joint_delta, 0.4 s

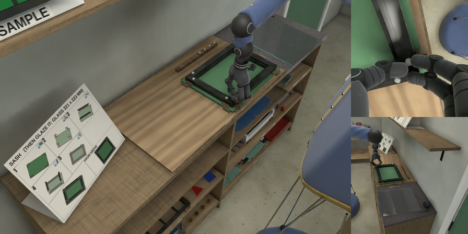R joints 90 52 -114 127 -71 -14 12, 547 -273 61, 0 0 -100, -87 50 0, 0, tips 0 -14 158, 15 11 160, -15 7 160. Torso joints 824. Base. Camera 162 823 1124, 37 -58 -73, -84 -54 0

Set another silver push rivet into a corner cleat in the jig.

R496500499498503497497499t500501500i500499500m500499499 B500500500
